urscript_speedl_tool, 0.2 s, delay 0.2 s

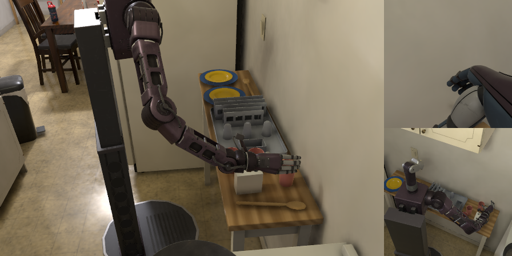R 279 712 908, 75 39 53, 66 -36 -66, 74, tips 13 -4 104, 18 83 105, 3 83 106, -10 83 102, -24 83 88. Base. Camera 871, -2 54 84, 100 4 0

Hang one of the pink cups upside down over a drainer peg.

speedl(in_tool([-0.046, -0.060, 0.068, 0.26, -0.55, 0.54]), a=5)
rq_move(20)
set_thumb([0.000, 0.000, 0.000])
set_index([0.000, 0.000, 0.000])
set_middle([0.000, 0.000, 0.000])
set_ring([0.000, 0.000, 0.000])
set_little([0.000, 0.000, 0.000])
set_base([0.000, 0.000, 0.00])
